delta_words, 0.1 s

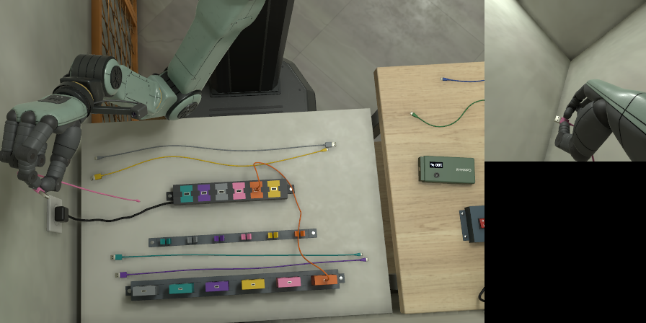R -287 736 106, -18 -5 -98, -13 -99 7, 2, tips 24 42 129, 25 70 131, 8 54 76, -13 51 68. Base. Camera 2269, 0 98 20, 100 0 0

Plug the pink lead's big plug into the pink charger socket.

R right 0 close 2t500504498i501496498m500500500r500500500 B500500500
